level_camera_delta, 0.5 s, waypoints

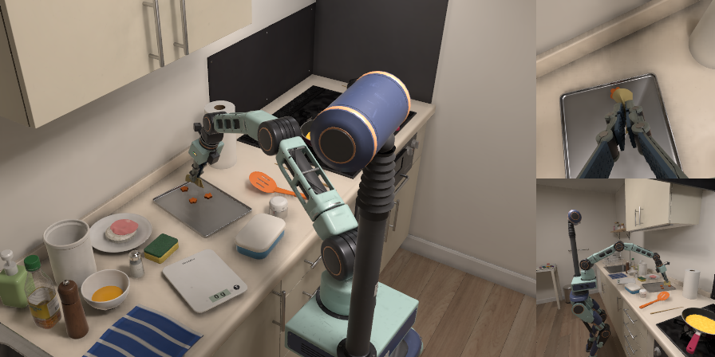R -249 1116 1723, -33 89 31, 69 0 73, 4. Base. Camera 1194, 0 55 84, 100 0 0

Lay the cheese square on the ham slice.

R423446427499477500496 B500500500
